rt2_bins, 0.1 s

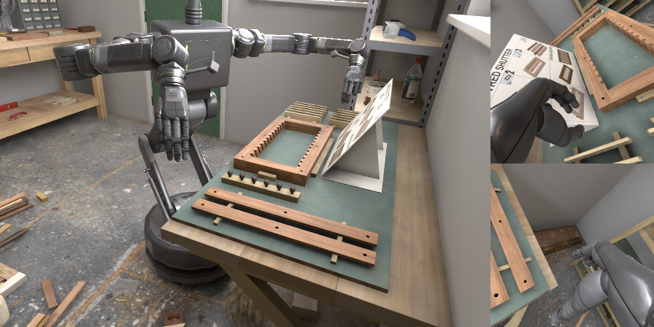R 591 -333 986, 0 0 -100, 91 -41 0, 96, tips 15 -12 123, 21 106 124, 4 106 125, -13 107 122, -28 104 102. L 431 492 941, 5 -9 -99, -59 80 -10, 28, tips 15 -25 125, 24 -69 125, 6 -68 125, -10 -40 66, -22 -39 60. Base. Camera 1270 -648 1333, -70 53 -47, 58 81 5

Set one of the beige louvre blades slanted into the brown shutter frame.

0 128 128 128 128 128 128 0 128 128 128 128 128 128 128 128 128 128 128 128 128 128 128 127 134 113 128 127 123 180 128 128 128 128 128 128 128 128 128 128 128 128 128 128 128 128 128 128
